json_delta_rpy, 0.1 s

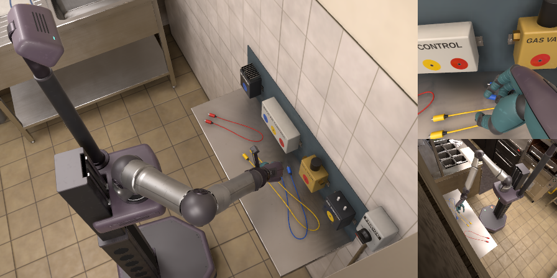R 570 16 121, 0 63 -77, 98 -14 -11, 16, tips 15 24 125, 15 68 126, 6 44 74, -10 40 66, -21 39 60. Base. Camera 240 -713 1541, 8 54 -84, 96 -27 -9

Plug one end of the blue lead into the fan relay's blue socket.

{"arm": {"position": {"x": 5.2, "y": -6.2, "z": -10.5}, "rotation": {"roll": 1.0, "pitch": -1.6, "yaw": 2.4}}}
